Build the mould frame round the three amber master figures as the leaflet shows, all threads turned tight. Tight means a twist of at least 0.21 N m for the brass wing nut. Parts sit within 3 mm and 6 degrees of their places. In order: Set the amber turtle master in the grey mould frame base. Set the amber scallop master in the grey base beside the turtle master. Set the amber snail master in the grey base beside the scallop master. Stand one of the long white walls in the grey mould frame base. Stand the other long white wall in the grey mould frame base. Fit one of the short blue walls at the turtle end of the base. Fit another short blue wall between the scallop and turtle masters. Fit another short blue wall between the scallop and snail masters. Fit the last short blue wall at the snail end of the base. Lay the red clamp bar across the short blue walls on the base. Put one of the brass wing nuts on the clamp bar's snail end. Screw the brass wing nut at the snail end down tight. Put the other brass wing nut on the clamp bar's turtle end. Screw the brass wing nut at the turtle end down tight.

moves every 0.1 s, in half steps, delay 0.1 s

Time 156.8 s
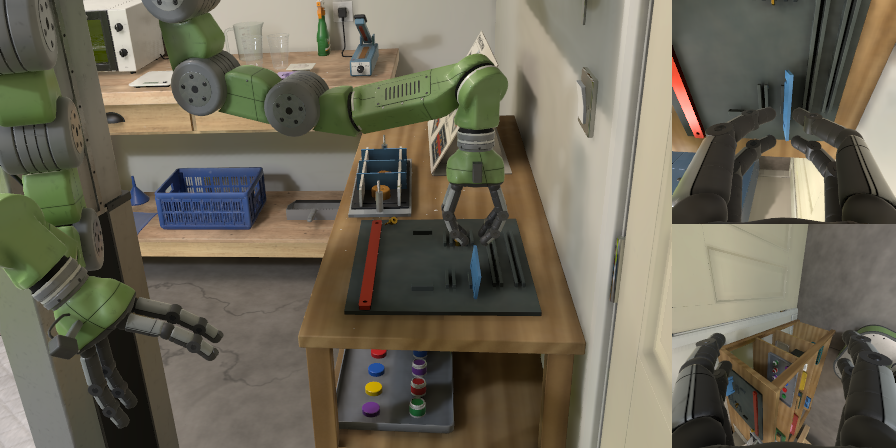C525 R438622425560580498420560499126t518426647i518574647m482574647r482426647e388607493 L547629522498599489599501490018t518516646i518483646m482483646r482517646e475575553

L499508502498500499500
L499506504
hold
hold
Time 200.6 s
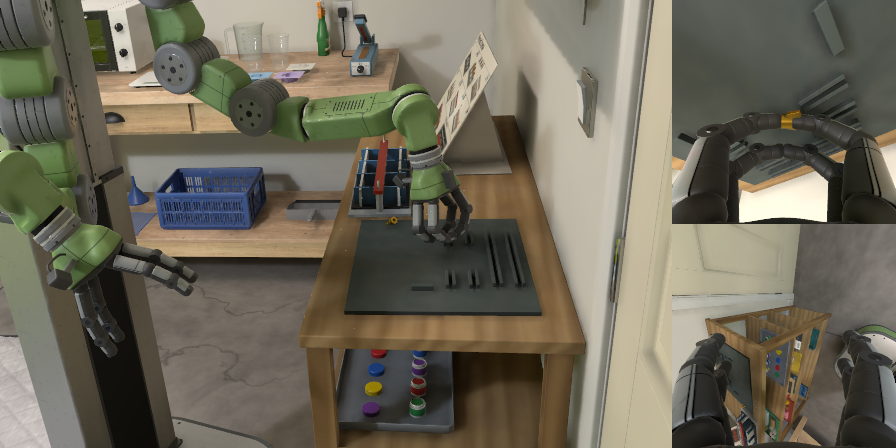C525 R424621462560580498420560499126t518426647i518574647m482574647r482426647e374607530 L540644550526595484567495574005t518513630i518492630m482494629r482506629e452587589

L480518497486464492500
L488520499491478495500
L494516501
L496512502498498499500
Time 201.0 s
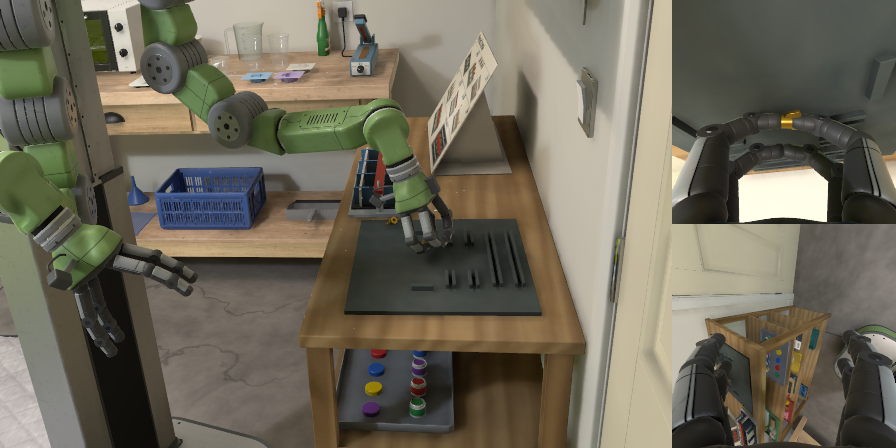C525 R424621462560580498420560499126t518426647i518574647m482574647r482426647e374607530 L536648549537591483543500590005t518513631i518491630m482494629r482506629e443593592

L499506502
L499504502
hold
hold
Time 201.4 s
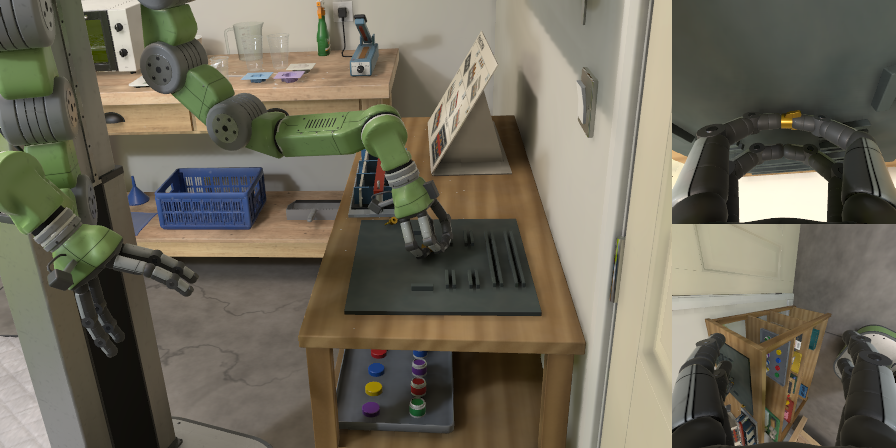C525 R424621462560580498420560499126t518426647i518574647m482574647r482426647e374607530 L535650549537591483542500591005t518512631i518491630m482494629r482506629e442593592

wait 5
Lt500498499i500504498m500502499r500498499
Lt500499500i500501500m500501500r500499500
Lt500501500i500499500m500499500r500501500
Lt500502500i500499500m500498500r500502500
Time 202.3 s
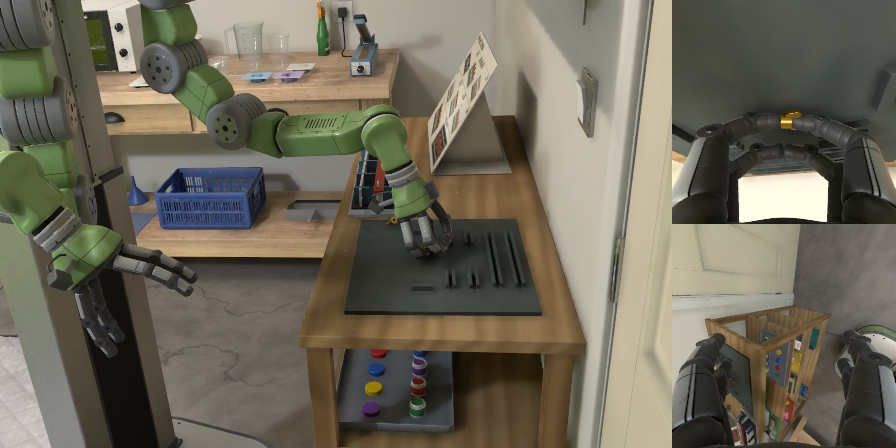C525 R424621462560580498420560499126t518426647i518574647m482574647r482426647e374607530 L535650549537591483542500591006t518512630i518491631m482494630r482507630e442593592

Lt500503500i500498500m500498500r500502500
Lt500503500i500497500m500497500r500503500
Lt500509502i500490500m500490500r500510500
Lt500511501i500486500m500488500r500512500
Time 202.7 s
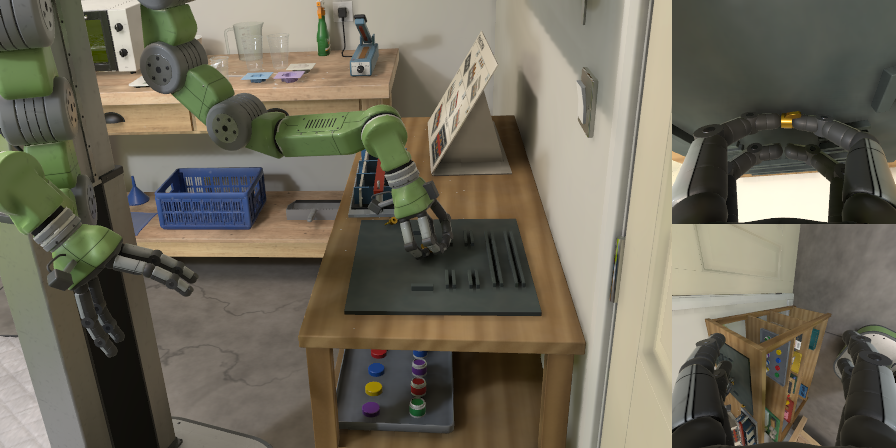C525 R424621462560580498420560499126t518426647i518574647m482574647r482426647e374607530 L535650549537591483542500591010t518515630i518489630m482491630r482509630e442593592

Lt500512502i500486500m500490501r500510501
Lt500509501i500495500
Li500500501
hold
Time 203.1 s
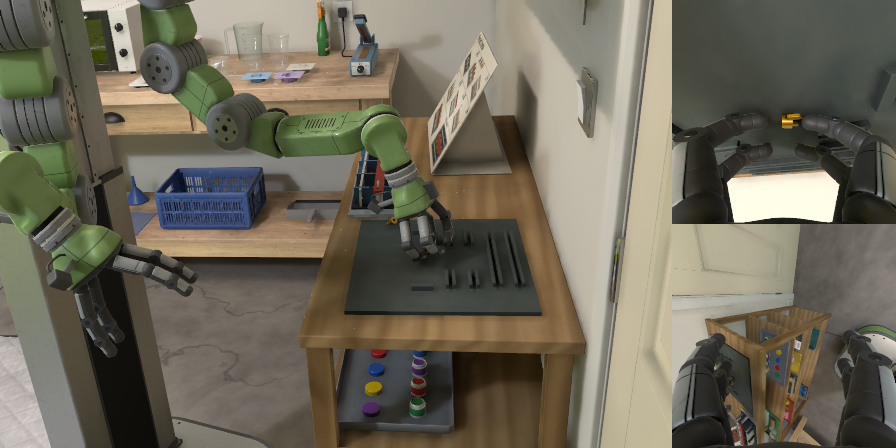C525 R424621462560580498420560499126t518426647i518574647m482574647r482426647e374607530 L535650549537591483542500591033t518526630i518476630m482480630r482520630e442593592

Lt500507500m500499500
Lt500498500i500501500
Lt500495500
Lt500491499i500504498m500504498r500497498
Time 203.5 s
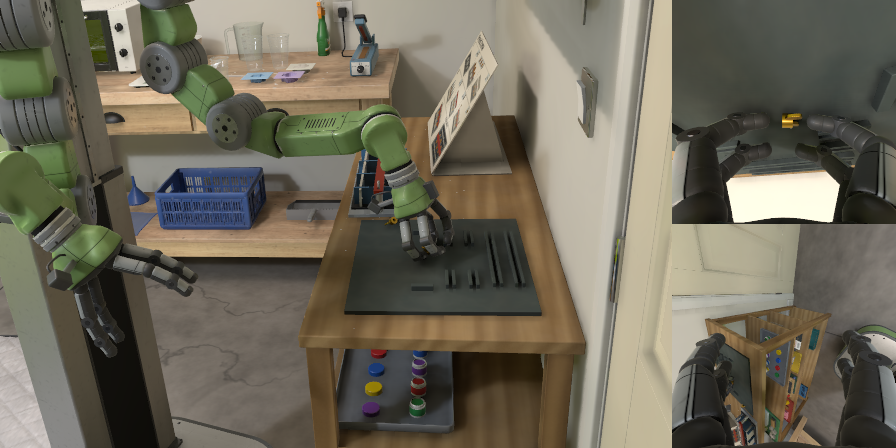C525 R424621462560580498420560499126t518426647i518574647m482574647r482426647e374607530 L535650549537591483542500591035t518529630i518478630m482479631r482520631e442593592

Lt500493499i500505498m500506498r500495498
hold
Lt500499501i500498501m500497501r500503501
Li500497502
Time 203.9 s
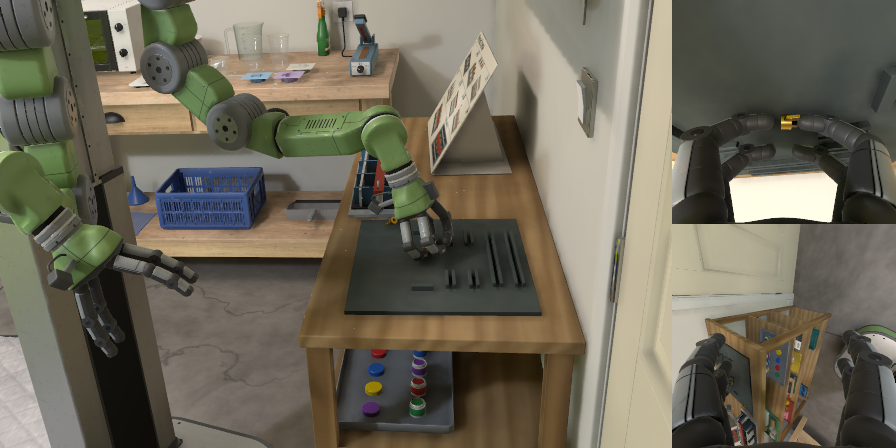C525 R424621462560580498420560499126t518426647i518574647m482574647r482426647e374607530 L535650549537591483542500591022t518520629i518482629m482484629r482516629e442594592

Lt500501502
Lr500502501
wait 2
L500498500i500499501
L498494499t500502501
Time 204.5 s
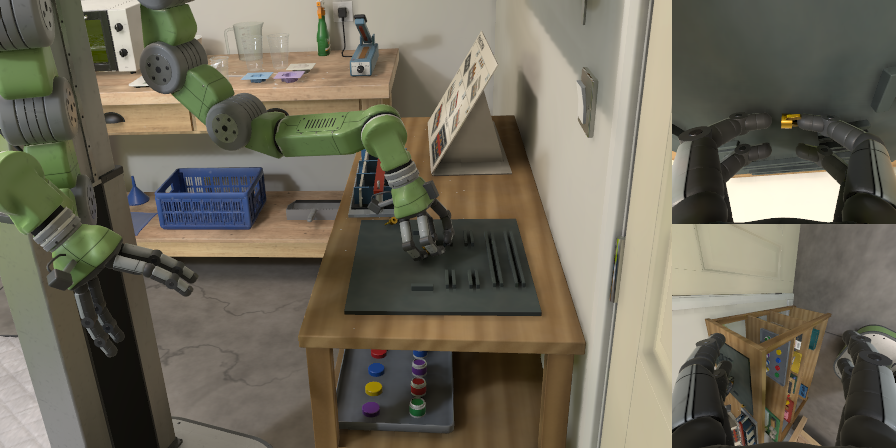C525 R424621462560580498420560499126t518426647i518574647m482574647r482426647e374607530 L535650549537591483542500591025t518520630i518480630m482479630r482521631e442593592

L497492498
L497494498t500501500
L498496496t500499500
L496496495t500499499
